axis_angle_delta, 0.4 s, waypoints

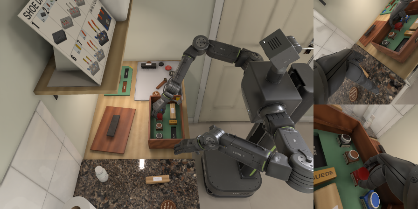R 602 -15 57, 4 2 -100, 83 55 4, 33, tips 12 17 104, 21 62 105, 6 62 105, -8 34 49, -18 34 44. L 469 286 190, 0 0 -100, -97 25 0, 81, tips 13 10 103, 18 -89 104, 3 -90 105, -11 -90 102, -24 -88 86. Base. Camera 576 732 1088, 3 -63 -78, -100 -1 -3

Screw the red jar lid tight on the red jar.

right position: 0.1 0.0 0.0; rotation: 0.01 -0.02 -1.00 37.3; gripper: 1.8; thumb: 0.4 2.0 -0.5; index: -0.1 -1.1 -0.2; middle: 0.0 -1.1 -0.3; ring: 0.0 0.1 -0.2; little: 0.0 0.0 0.0
left position: 0.0 -0.1 0.0; rotation: 1.00 -0.01 -0.09 0.1
base: 0.0 0.0 0.0
